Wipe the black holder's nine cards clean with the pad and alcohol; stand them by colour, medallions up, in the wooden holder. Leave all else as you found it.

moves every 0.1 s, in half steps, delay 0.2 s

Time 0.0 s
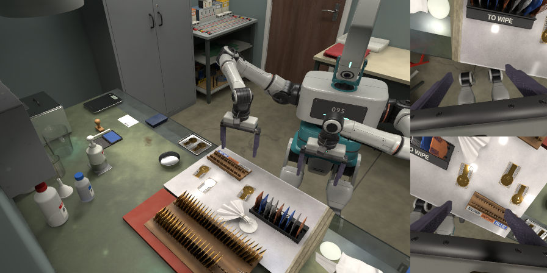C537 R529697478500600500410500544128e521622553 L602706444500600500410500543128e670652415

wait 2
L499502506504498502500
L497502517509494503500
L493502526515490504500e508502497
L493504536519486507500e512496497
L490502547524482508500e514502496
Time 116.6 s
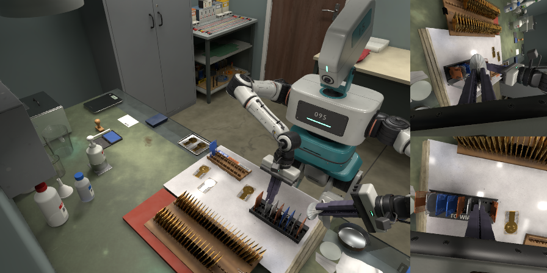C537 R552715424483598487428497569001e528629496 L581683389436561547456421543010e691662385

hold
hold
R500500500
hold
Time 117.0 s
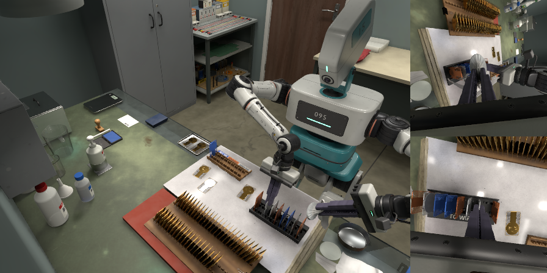C537 R552717424483598487428497569001e528630495 L581683389436561547456421543010e691662385

hold
hold
R500500500500500500512
hold
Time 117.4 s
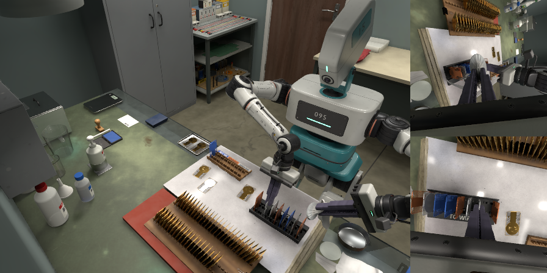C537 R552717424483598487428497569001e528630495 L581683389436561547456421543010e691662385

hold
hold
hold
hold
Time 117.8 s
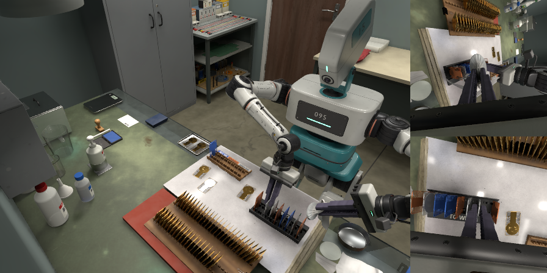C537 R552717424483598487428497569013e528630495 L581683389436561547456421543010e691662385

R500496500
R500480500
R502460499
R507446493
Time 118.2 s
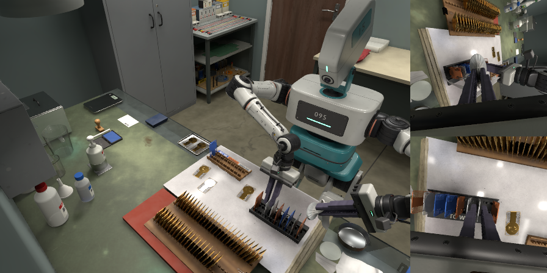C537 R552716424483598487428497569013e528630495 L581683389436561547456421543010e691662385

R514448488e518474498
R519472482
R521496481
R513504487
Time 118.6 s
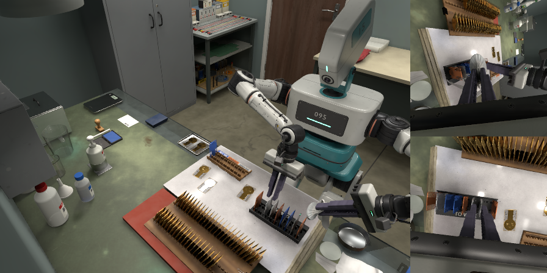C537 R554706422483598487428497569013e530626496 L581683389436561547456421543010e691662385

hold
hold
hold
R502512499
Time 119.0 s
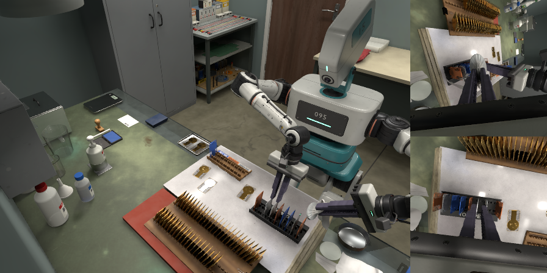C537 R557706420483598487428497569013e532626493 L581683389436561547456421543010e691662385

R503522498499500498500
R503536501
R498544501
R497540502
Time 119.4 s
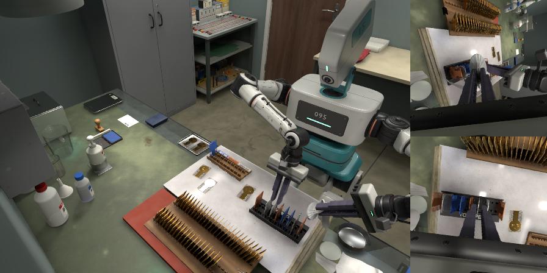C537 R557709420484598487428498569013e532627493 L581683389436561547456421543010e691662385

R498528504
R498514504
hold
hold
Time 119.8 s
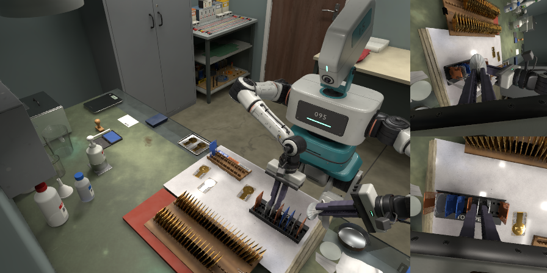C537 R557717421484598487428497569013e531631492 L581683389436561547456421543010e691662385

R500500500500500500487
hold
hold
hold
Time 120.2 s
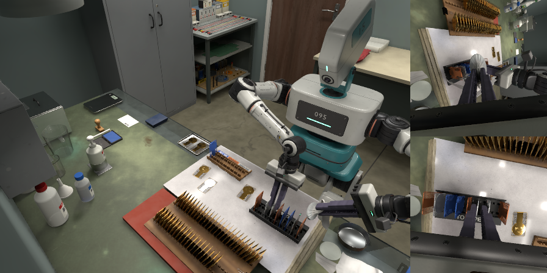C537 R556717421484598487428498569013e530631492 L581683389436561547456421543010e691662385

hold
hold
R499488498
R501472497e506482506
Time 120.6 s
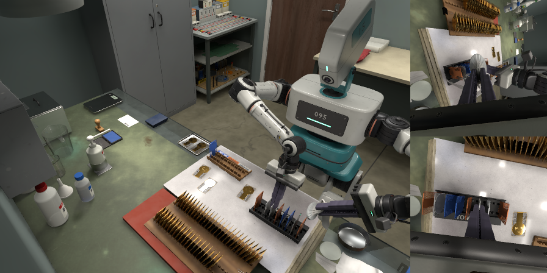C537 R556717421484598487428498569001e530631492 L581683389436561547456421543010e691662385

R502448499e508470512
R501426502497500499500
R498412501
R495408503498500497500
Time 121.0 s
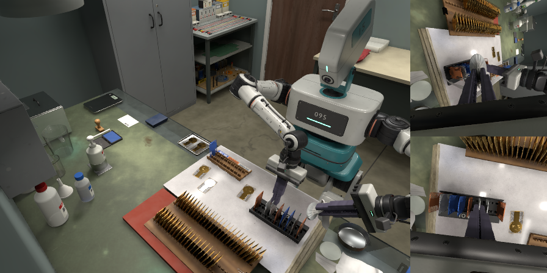C537 R557709420484598487428498569001e531628493 L581683389436561547456421543010e691662385

R483416514496496493500
R467430529491494489500e463480568 L498500504
R452442544488492486500e449490586 L486504514506500508500
R446446553487490484500 L471510529512500518500
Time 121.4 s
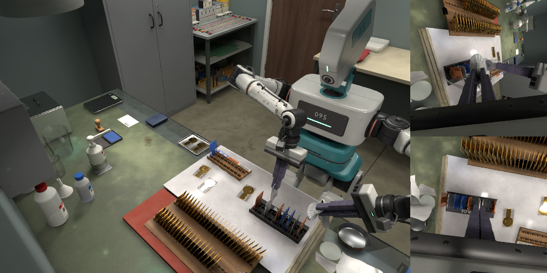C537 R554690422488598483427503568001e530621500 L581683389436561547456421542010e691662385

R444450554487490484500 L453516545522500529500
R445452551487490484500 L443518555527500537500e501546504
R456462541491492487500 L450516548524500532500e498540504
R468472531494494492500 L464512533518500524500
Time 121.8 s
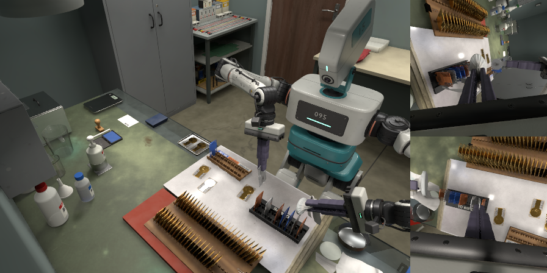C537 R542678434501596472423519561001e518622520 L573686397428543554470410533010e692667385

R484486515 L482506517509500513500
hold
R500500500500500500500
hold
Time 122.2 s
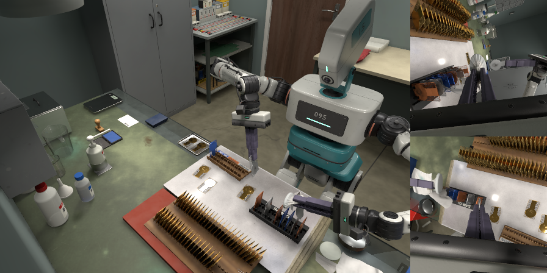C537 R536673439508594468422526557001e513626532 L566688403422526557485404522010e691674386

R500500500
L500500500
hold
hold
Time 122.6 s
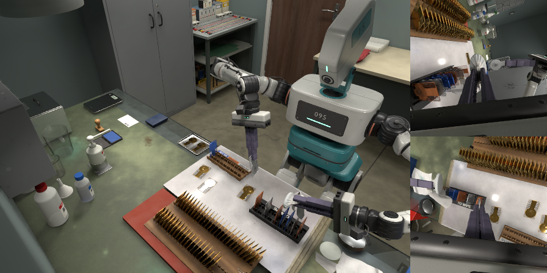C537 R536673439508594468422526557001e513626532 L566688403422526557484404523010e691674386

hold
hold
hold
L498500504
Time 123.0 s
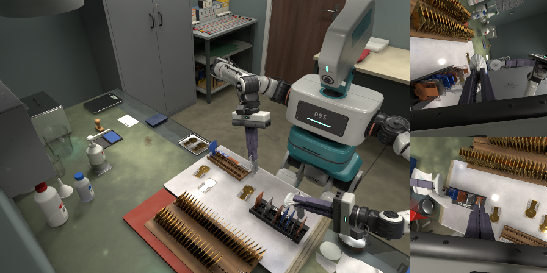C537 R536673439508594468422526557001e513626532 L566688403422526557484404523010e691674386

L489500519
L478498539
L464496562
L455496580
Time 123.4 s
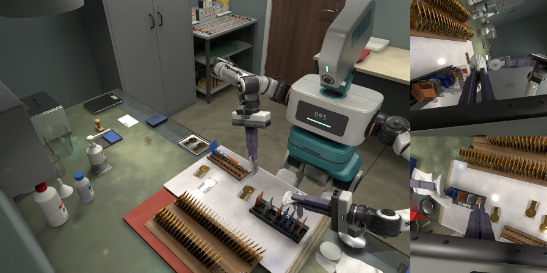C537 R536673439508594468422526557001e513626532 L565688406422526557484404523010e690674386

L449496586
L450494584e455488489
L455498573
L459502558
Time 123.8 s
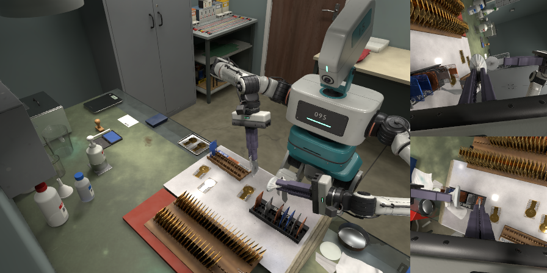C537 R536673439508594468422526557001e513626532 L554687423422526557484404523010e683675384

L468506538
L476506518
L478506503
L478504500
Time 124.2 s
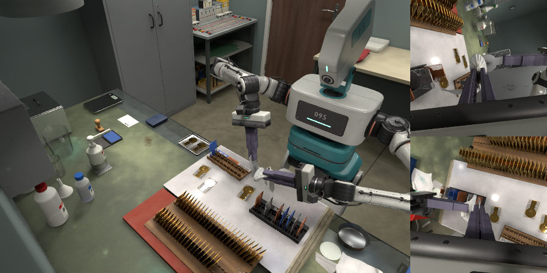C537 R536673439508594468422526557001e513625532 L546688434422526557484404523010e673673383

L501504519
L523502538
L512500521
L487502487
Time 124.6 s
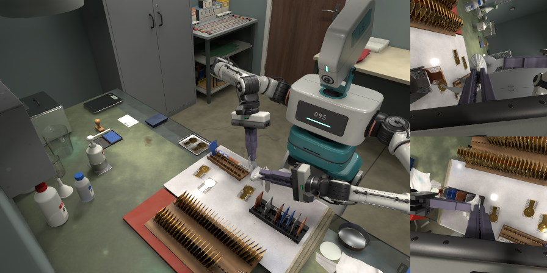C537 R536673440507595469422524558001e513625532 L545688437422526557484404522010e671673382

L471504467
L472502468e477504501
L492500496e490494499
L513500523e511490498
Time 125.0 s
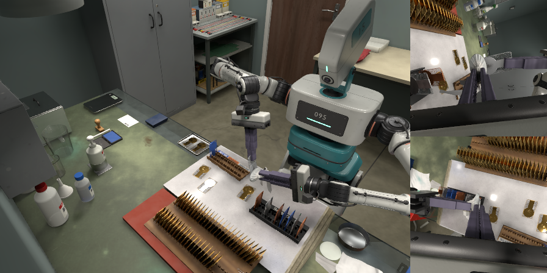C537 R535673439506595469422524558001e513625532 L543688434422526558485404522010e670675383

L527500540e518488498
L525502538e513488498
L505502511e500500500
L482502483e484508501
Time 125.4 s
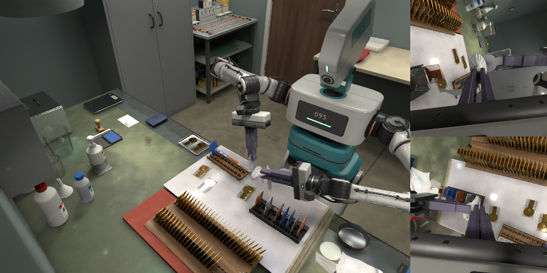C537 R536673440507595469422524558001e513625532 L546688438422526557485404522010e671673382

L471502467e477510501
L472502468e481508501
L492502496e493500500
L515502523e509490499
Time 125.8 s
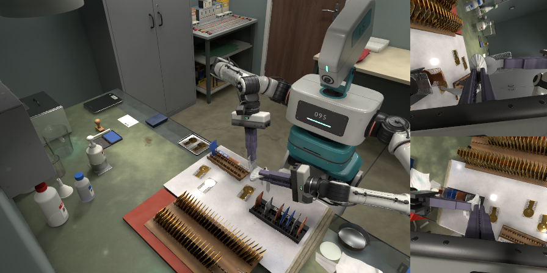C537 R535673440506595469422524558001e513625532 L543688434422526558485404523010e670674383

L527502540e518486498
L524502539e513488498
L504502514e502498499
L487500484e488508501
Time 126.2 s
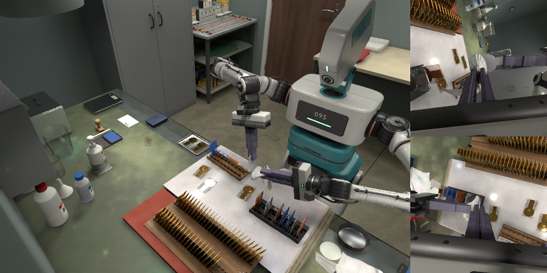C537 R536673440507595470422524558001e513625532 L546688437422526557485404522010e671673382

L497498471e501510502
L521494467e527502501
L542492451e548502504
L551494435e558506507
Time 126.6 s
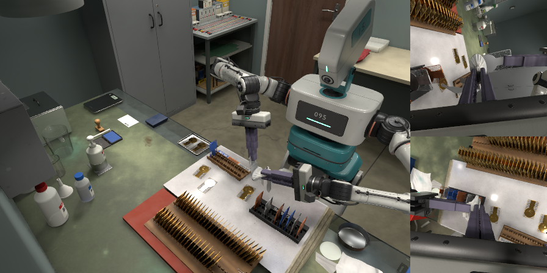C537 R536673439507595468422525557001e513625532 L546688434422526557484404523010e672673382

L551500425e554510510
L547502423e547508510
L546504421e539500508
L543504424
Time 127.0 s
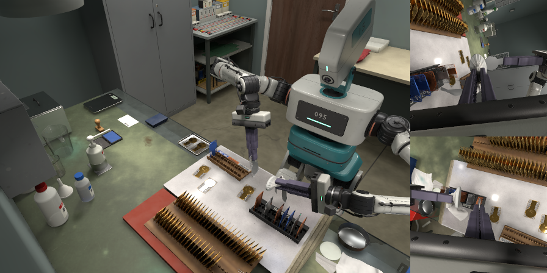C537 R536673439508594468422526557001e513625532 L557687420422526557484404523010e683674384

L536504438
L526502456
L513500477
hold
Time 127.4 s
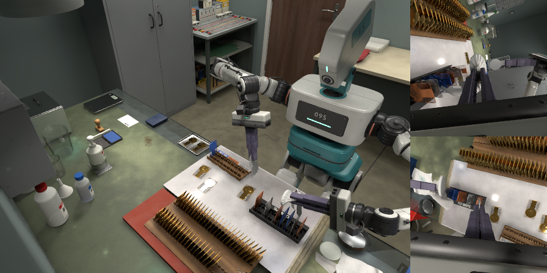C537 R536673439508594468422526557001e513626532 L566688405422526557484404523010e690675386

hold
hold
hold
hold
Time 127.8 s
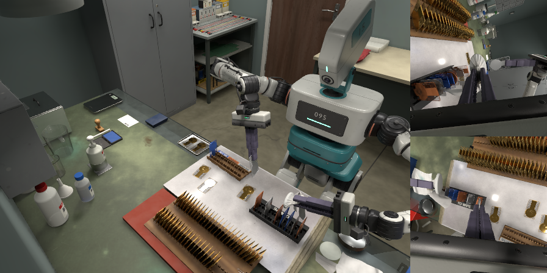C537 R536673439508594468422526557001e513626532 L567688403422526557484404523010e691675386

hold
hold
hold
hold
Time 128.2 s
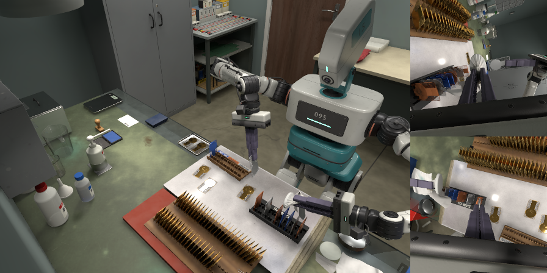C537 R536673439508594468422526557001e513626532 L567688403422526557484404523010e691675386

hold
hold
hold
hold
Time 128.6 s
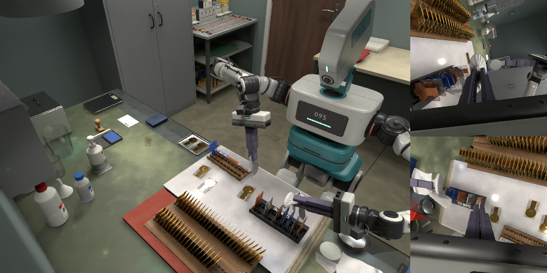C537 R536673439508594468422526557001e513626532 L566688403422526557484404523010e691675386

hold
hold
hold
R512512489504502502500 L513504501497498492500
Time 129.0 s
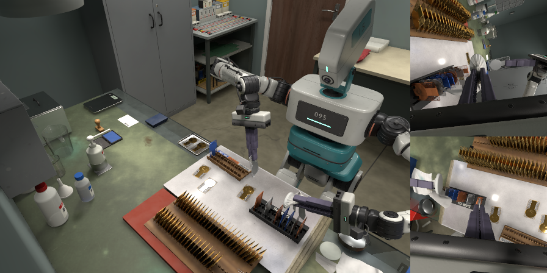C537 R536673439508594468422526557001e513626532 L566688403422526557484404523010e691675386

R527524475507506507500 L530506502493494483500
R541538461511508512500e527476436 L554508502486490468500
R552548451512508514500e540474419 L574512506481488457500
R555552449513510516500 L587512507478486452500
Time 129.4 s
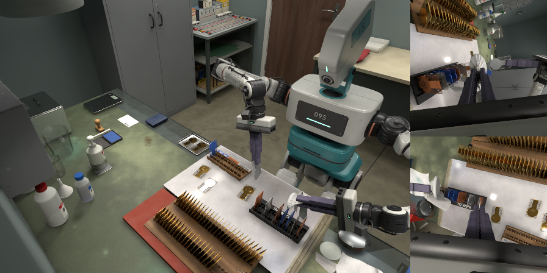C537 R540677436504596472423521560001e515624527 L571689403423536554475407525010e694672386

R555552449511510517500 L593514506477486448500
R551556454510508515500 L596514504478486445500
R542564462509508511500 L596514504479484447500
R523576477506506508500e530518447 L596518504477484448500
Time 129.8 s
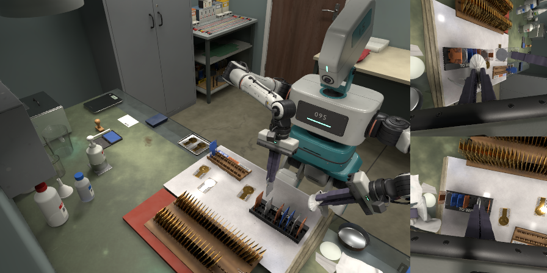C537 R552688424490598481426505567001e525620507 L590692405438569537440428535010e704662390

R509584492503502505500e511524466 L594526505478486449500
R502578499502500503500e500528478 L588542506480486451500
R500566500e497526485 L585558506482488454500
R500548500500498500500 L580566505484490458500
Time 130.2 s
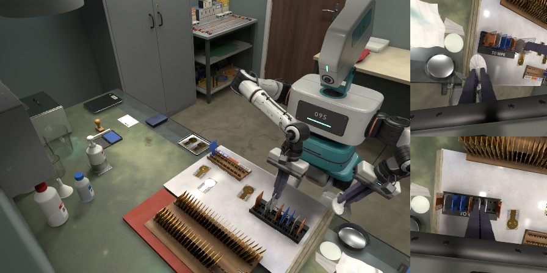C537 R557705420484598487428497570001e532624494 L611697406466593517414462535010e706657391

R501534502 L570564504485490462500
R499524503500500500500 L551550505488492472500
R500518500 L534532504492494481500
R500508500 L518516502
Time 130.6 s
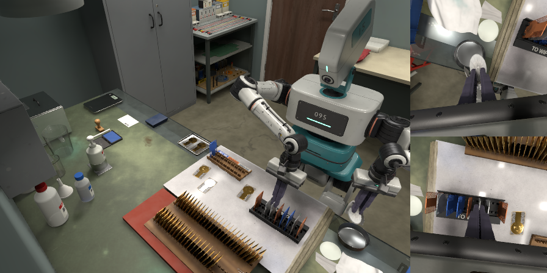C537 R557715420483598487428497569001e532629492 L627710406494600503405494530010e704657390

hold
hold
hold
hold
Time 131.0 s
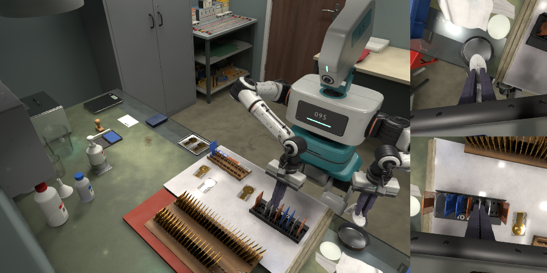C537 R557717421483598487428497569001e531630491 L631713407500600500404500528010e703658389

hold
hold
hold
hold
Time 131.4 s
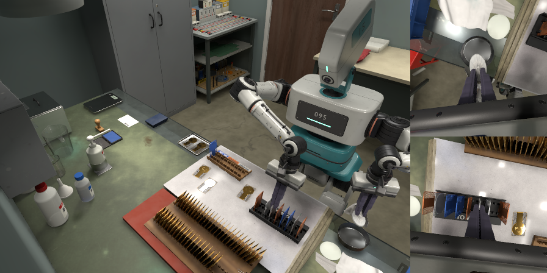C537 R557717421483598487428497569001e531630491 L631713407500600500404500528010e703658389

hold
R500500500500500500512
hold
hold
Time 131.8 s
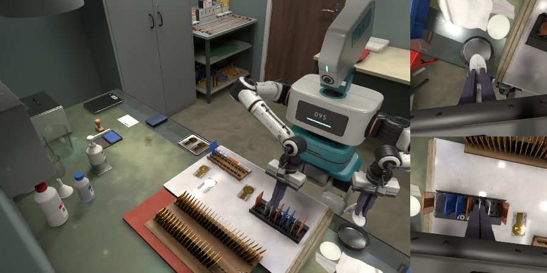C537 R557717420483598487428497569001e531630491 L630713407500600500404500528010e703658389

hold
hold
R500488500 L499510496
R502470499 L498528489
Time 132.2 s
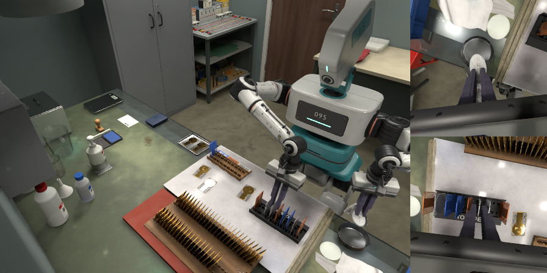C537 R557717420483598487428497569013e531630491 L630713407500600500404500528010e703658389

R504454495 L495548482
R508444490 L492564477
R516458485 L493562478
R520486480e523492485 L496550486e499506498
